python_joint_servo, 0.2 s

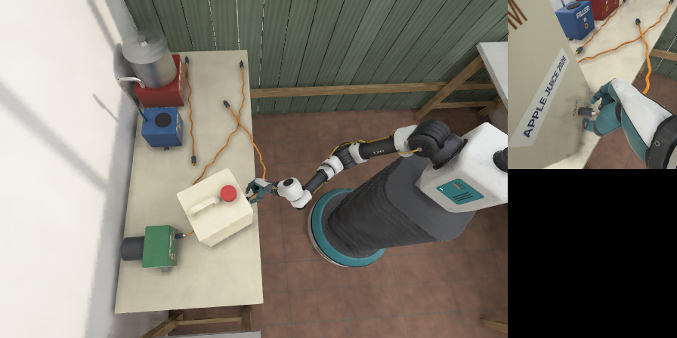R joints 9 29 89 -13 -74 133, 494 -532 908, 71 -11 -70, -35 -91 -21, 21, tips 15 22 124, 15 72 125, 6 43 74, -10 40 66, -21 39 59. Torso joints 396. Base. Camera 702 -328 2021, -26 -24 -93, -70 71 2
arm.servo_j([0.154, 0.506, 1.549, -0.219, -1.286, 2.329])
arm.gripper.move(0.021)
arm.move_thumb(0.015, 0.022, 0.124)
arm.move_index(0.015, 0.072, 0.125)
arm.move_middle(0.006, 0.043, 0.074)
arm.move_ring(-0.010, 0.040, 0.066)
arm.move_little(-0.021, 0.039, 0.059)
torso.move(0.396)
base.move(0.000, 0.000, 0.000)

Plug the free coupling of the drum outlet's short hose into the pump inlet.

arm.servo_j([0.120, 0.585, 1.594, -0.100, -1.299, 2.207])
arm.gripper.move(0.022)
arm.move_thumb(0.015, 0.021, 0.124)
arm.move_ring(-0.010, 0.040, 0.065)
